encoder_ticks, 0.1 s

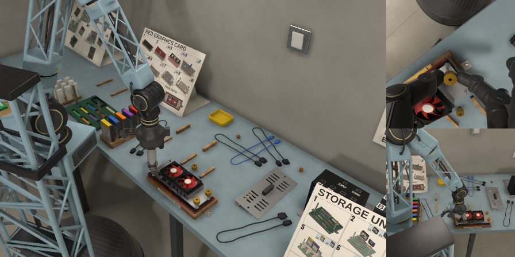R joints 28 15 -49 145 25 28 -125, 164 -349 84, 0 0 -100, 90 44 0, 17, tips 0 -22 175, 30 97 176, 0 19 178, -30 95 176. Torso joints 436. Base. Camera -694 -833 983, 74 29 -61, 36 -93 0
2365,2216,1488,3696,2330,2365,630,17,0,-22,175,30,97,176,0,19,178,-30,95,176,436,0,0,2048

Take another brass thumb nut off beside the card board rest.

2331,2211,1510,3688,2309,2368,635,2,0,-18,174,30,100,174,0,13,176,-30,100,174,436,0,0,2048
